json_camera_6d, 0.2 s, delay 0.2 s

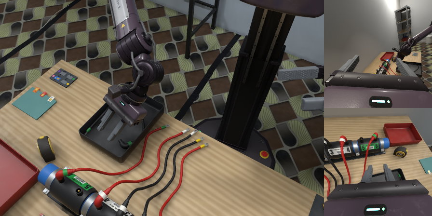R -153 66 850, -57 75 34, -70 -66 27, 32. L 240 -36 546, -100 6 4, 1 -49 87, 110. Camera 875, 0 -61 -79
{"right": {"position": [-0.153, 0.066, 0.850], "rotation": [-0.429, 0.083, -0.900, -0.702, -0.657, 0.274], "gripper": 0.032}, "left": {"position": [0.240, -0.036, 0.546], "rotation": [-0.075, -0.869, -0.490, 0.009, -0.492, 0.871], "gripper": 0.110}}

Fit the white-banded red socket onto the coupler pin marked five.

{"right": {"position": [-0.151, 0.138, 0.784], "rotation": [-0.438, 0.007, -0.899, -0.733, -0.581, 0.353], "gripper": 0.042}, "left": {"position": [0.240, -0.034, 0.545], "rotation": [-0.074, -0.869, -0.490, 0.009, -0.491, 0.871], "gripper": 0.110}}
